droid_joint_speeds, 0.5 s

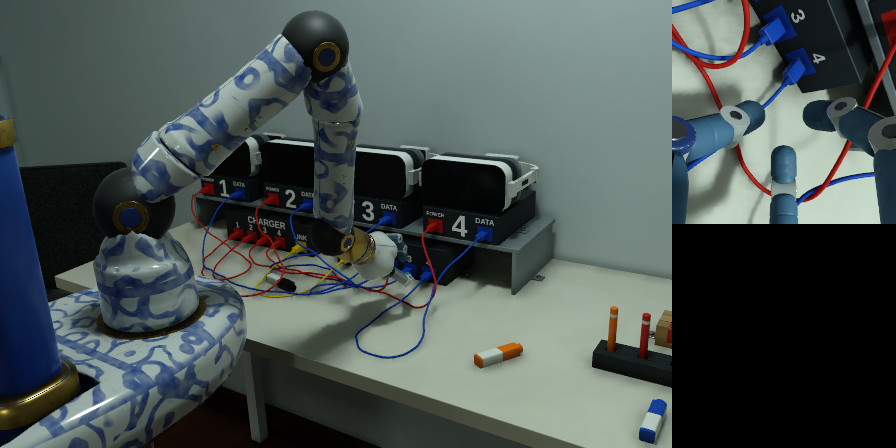R joints 45 48 20 133 -21 -48 43, 548 -133 77, 83 0 -56, 29 -86 42, 29, tips 0 -22 147, 19 11 147, -19 11 147. Torso joints 570. Base. Camera -521 -792 612, 75 57 -33, 58 -81 -6

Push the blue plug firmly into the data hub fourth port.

[-0.02, 0.04, 0.00, -0.05, 0.01, 0.01, -0.01, 0.80, 0.000, 0.000, 0.000, 0.000, 0.000, 0.000, 0.000, 0.000, 0.000, 0.000, 0.000, 0.000, 0.000]
